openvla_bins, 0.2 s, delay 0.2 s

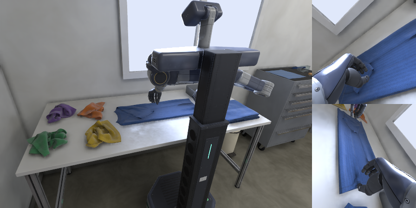R 349 -24 1391, -5 89 46, -95 -19 25, 37, tips 15 21 124, 21 72 125, 4 73 125, -13 72 122, -28 75 109. L 4 -16 1275, -4 89 45, 43 43 -80, 12, tips 15 -34 124, 21 -60 125, 4 -60 126, -12 -61 122, -28 -63 109. Base. Camera 1491, 4 -89 -46

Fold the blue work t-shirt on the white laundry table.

130 135 123 129 107 117 97 128 128 128 128 128 128 128 128 128 128 128 128 128 128 128 128 128 128 128 128 128 30 128 128 128 128 128 128 128 128 128 128 128 128 128 128 128 128 128 128
